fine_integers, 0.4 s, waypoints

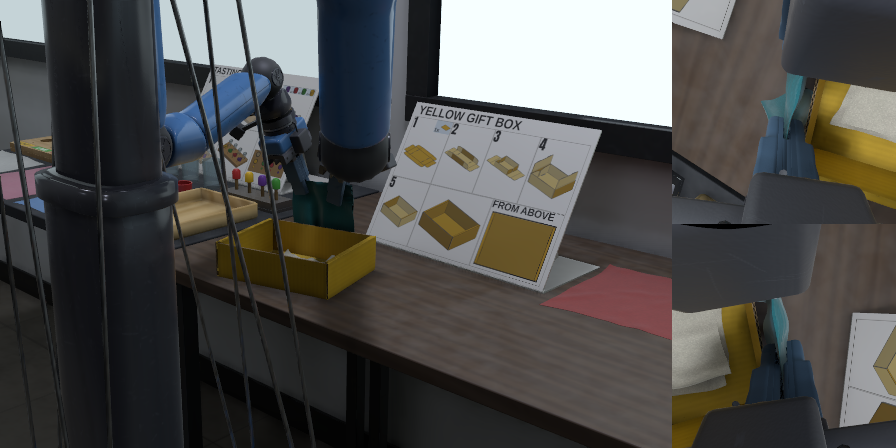R 482 182 129, 23 39 -89, 92 22 33, 6. L 464 256 137, 36 -8 -93, -92 -21 -33, 3. Base. Camera -687 -894 553, 70 65 -29, 68 -73 1
48172,18226,12905,-17913,-24168,-7156,648,46439,25604,13651,-22744,18575,-5012,306,0,0,0

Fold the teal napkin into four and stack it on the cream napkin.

44088,17223,11105,-17908,-24212,-7336,399,42287,24576,11730,-22655,18522,-5084,512,6,-1,0
